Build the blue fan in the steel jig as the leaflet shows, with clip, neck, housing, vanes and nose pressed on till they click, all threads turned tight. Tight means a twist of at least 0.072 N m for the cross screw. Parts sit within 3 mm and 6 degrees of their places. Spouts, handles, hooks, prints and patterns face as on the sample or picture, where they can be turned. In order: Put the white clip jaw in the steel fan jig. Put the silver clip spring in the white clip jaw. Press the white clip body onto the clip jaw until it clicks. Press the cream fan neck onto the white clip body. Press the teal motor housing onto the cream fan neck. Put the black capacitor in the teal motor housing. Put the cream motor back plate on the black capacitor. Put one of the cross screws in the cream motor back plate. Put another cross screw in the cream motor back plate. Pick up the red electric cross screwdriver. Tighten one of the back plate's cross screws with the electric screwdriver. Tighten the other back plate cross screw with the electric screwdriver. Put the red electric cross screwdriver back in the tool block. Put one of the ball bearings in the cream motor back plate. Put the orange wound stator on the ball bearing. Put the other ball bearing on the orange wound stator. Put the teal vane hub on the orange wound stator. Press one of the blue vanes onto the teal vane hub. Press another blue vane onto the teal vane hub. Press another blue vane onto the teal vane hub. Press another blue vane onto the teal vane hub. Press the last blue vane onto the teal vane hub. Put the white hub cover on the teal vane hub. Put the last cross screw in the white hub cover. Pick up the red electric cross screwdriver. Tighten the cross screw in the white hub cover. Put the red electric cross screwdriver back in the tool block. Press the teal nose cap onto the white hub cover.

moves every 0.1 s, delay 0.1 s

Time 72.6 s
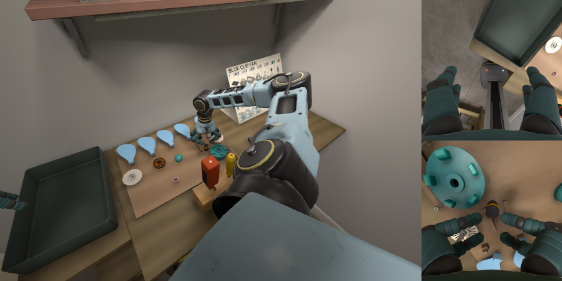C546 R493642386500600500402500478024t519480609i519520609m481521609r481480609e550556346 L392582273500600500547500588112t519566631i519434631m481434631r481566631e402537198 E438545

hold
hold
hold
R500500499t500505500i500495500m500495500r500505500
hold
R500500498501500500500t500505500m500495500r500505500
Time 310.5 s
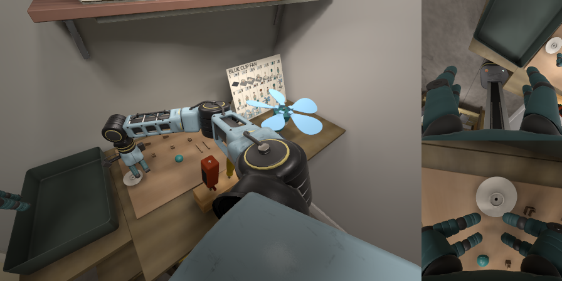C546 R426642346501600499433502575029t519478609i519523609m481522609r481477609e503576346 L392584274500600500547500588112t519566631i519434631m481434631r481566631e403538198 E438545

hold
hold
hold
hold
R500505500
R500510500
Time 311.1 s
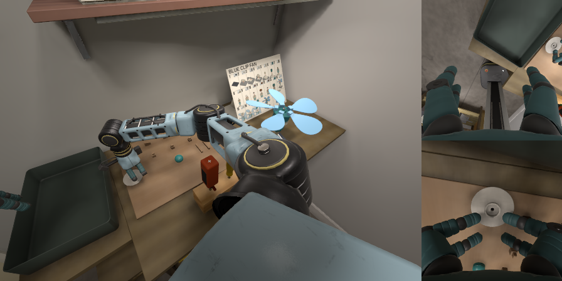C546 R423644346500600500432500574029t519478609i519523609m481522609r481477609e499578344 L392584273500600500547500588112t519566631i519434631m481434631r481566631e403538198 E438545

R500512500
R500510499
R501506499
hold
hold
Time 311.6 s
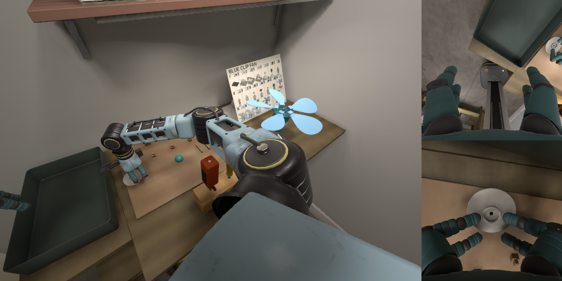C546 R423649346500600500433500574029t519478609i519523609m481522609r481477609e498579343 L392584273500600500547500588112t519566631i519434631m481434631r481566631e403538198 E438545

hold
Rt500505500i500495500m500495500r500505500
R500499499
Ri500495500r500505500
Rt500505500i500495500m500495500r500505500
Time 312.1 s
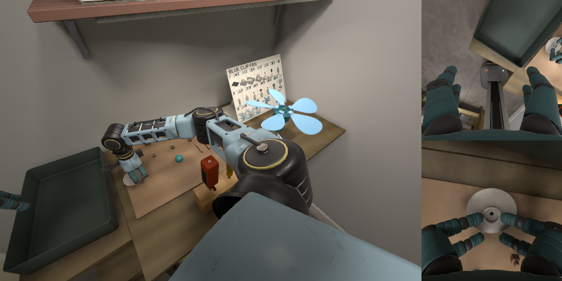C546 R423649346500600500433500574021t519482609i519519609m481519609r481481609e499579343 L392584273500600500547500588112t519566631i519434631m481434631r481566631e403538198 E438545

Rt500499500i500501500m500495500r500505500
Rt500499500i500501500r500505500
Rm500495500r500505500
Rm500495500r500505500
Rr500505500
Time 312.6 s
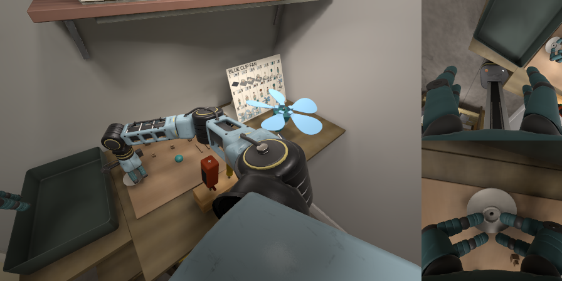C546 R423649346500600500433500574021t519482609i519519609m481513609r481488609e498579343 L392584274500600500547500588112t519566631i519434631m481434631r481566631e403538198 E438545

Rm500495500r500505500
Rm500495500r500505500
Rr500505500
Rt500502499i500497498m500499499r500502498
Rt500503499i500495498m500497498r500503497
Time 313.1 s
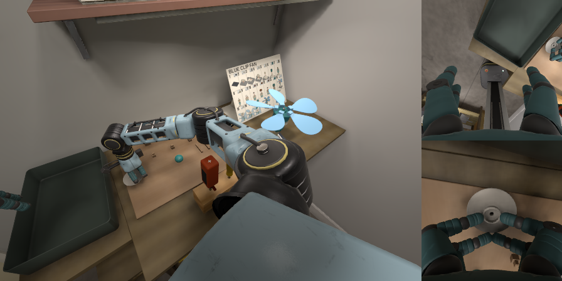C546 R423649346500600500433500574021t519482609i519519609m481507609r481494610e498579343 L392584274500600500547500588112t519566631i519434631m481434631r481566631e403538198 E438545

Ri500495498r500503497
hold
Rt500503499i500496498m500496497r500504497
Ri500495498r500505497
Rm500495496r500505496
Rt500504498i500494497r500506496
Ri500493496m500494496
Rt500505497r500507495
Ri500492495m500493495
hold
Rt500506496i500490494m500492494r500508494
hold
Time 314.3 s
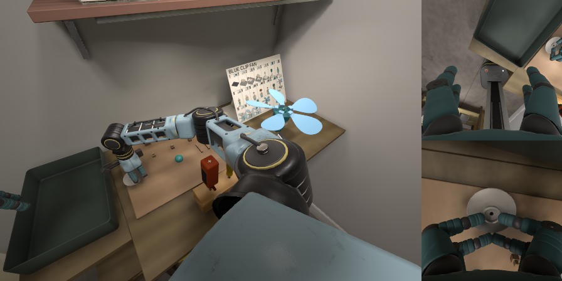C546 R423649346500600500433500574016t519484608i519516608m481506608r481495608e498579343 L392584274500600500547500588112t519566631i519434631m481434631r481566631e403538198 E438545

Rt500507496i500489493m500491493r500509493
R501499500
Rt500508495i500488492m500490492r500510492
R501498500
R501496499i500487491m500489492r500511491
R506491500t500509494i500486490m500489491r500512490
R514485502500501500500
R529480507500504500500
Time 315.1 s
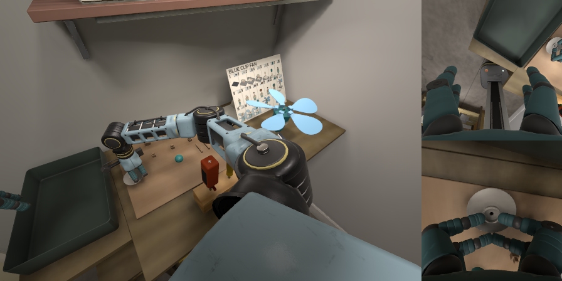C546 R425646347500600500433500574016t519484608i519516608m481505608r481495608e501578345 L392584273500600500547500588112t519566631i519434631m481434631r481566631e403538198 E438545

R543476511500507500500
R554474514500510500500
R559473515499513500500
R561472515499514499500
R561472515499515499500
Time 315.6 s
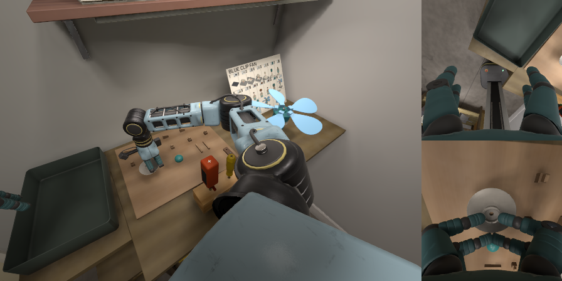C546 R443637352499600500443499582016t519484608i519516608m481505608r481495608e518573350 L392584273500600500547500588112t519566631i519434631m481434631r481566631e402538198 E438545

R561472515500516499500
R561472516500516499500
R561472516500516499500
R561472515499515499500
R561472515499516499500
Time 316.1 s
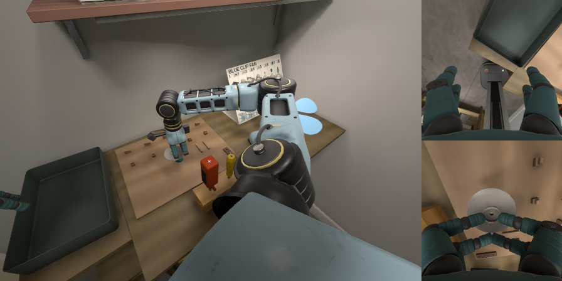C546 R469625359499600501463499593016t519484608i519516608m481505608r481495608e543560349 L392584273500600500547500588112t519566631i519434631m481434631r481566631e402538198 E438545

R561472515499516499500e548469475
R561472515500516499500
R561472515500516499500
R561473515500516499500
R561473516499515499500
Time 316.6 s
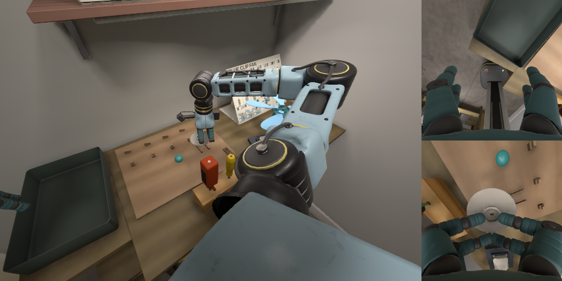C546 R495613366500600501486499599016t519484608i519516608m481505608r481495608e564546337 L392584273500600500547500588112t519566631i519434631m481434631r481566631e402538198 E438545

R561472516499515500500
R561472516500515500500
R561472515500516499500
R561472514500516499500e517491471
R560472515500516499500e514495475
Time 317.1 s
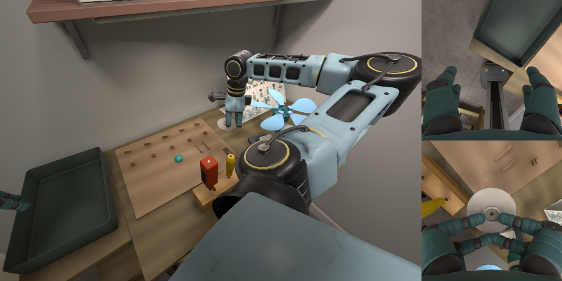C546 R521602373500600500509500600016t519484608i519516608m481505608r481495608e576538322 L392584274500600500547500588112t519566631i519434631m481434631r481566631e402538198 E438545

R560472515500515499500
R561473515500515499500
R561472515500515499500
R561472515500516499500
R560473515500516499500
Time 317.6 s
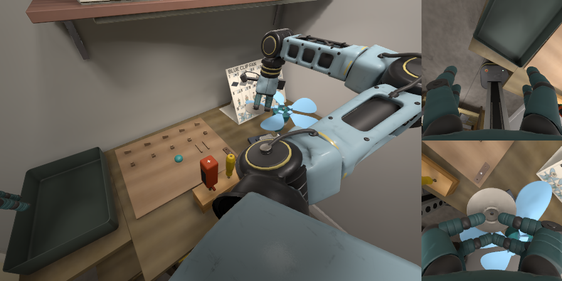C546 R548590380500600500531500595016t519484608i519516608m481505608r481495608e581536312 L392584274500600500547500588112t519566631i519434631m481434631r481566631e402538198 E438545

R560478515501515499500
R558485515501514499500
R549502513501512499500
R538517509500509499500
R523527505500505499500
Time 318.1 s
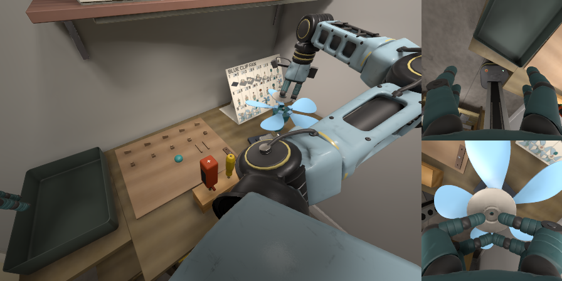C546 R572584387499600500550500586016t519484608i519516608m481505608r481495608e581535310 L391584274500600500547500588112t519566631i519434631m481434631r481566631e402538198 E438545

R512526502500503499500
R504517500
hold
hold
hold
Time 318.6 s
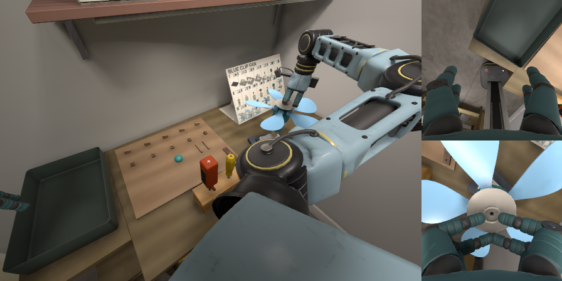C546 R576592388500600500554500584016t519484608i519516608m481505608r481495608e582537311 L391584273500600500547500588112t519566631i519434631m481434631r481566631e402538198 E438545

hold
R501501499
R501503499
R500505498
R500506498500500499500
R500506498
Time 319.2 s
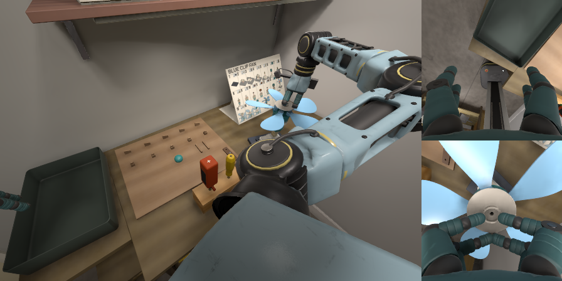C546 R576594388500600500554500584016t519484608i519516608m481505608r481495608e582538311 L391584274500600500547500588112t519566631i519434631m481434631r481566631e402538198 E438545

R501505499
R501505499
R501505499
R500504498
hold
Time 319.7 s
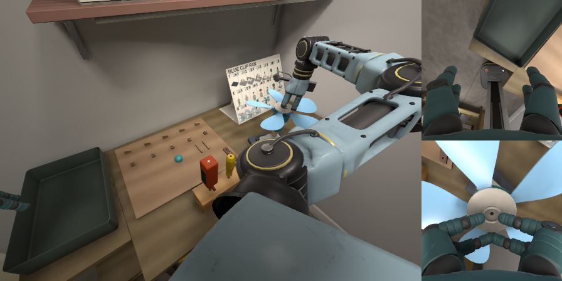C546 R576596388501600500554499584016t519484608i519516608m481505608r481495608e582538311 L391584274500600500547500588112t519566631i519434631m481434631r481566631e402538198 E438545

hold
hold
R501501499t500507497i500489493m500491494r500509493
R501500499500500500500t500502499i500496498m500497498r500503498
R501499499t500499500i500501500m500501500r500499500
Rt500497500i500504500m500503500r500497500
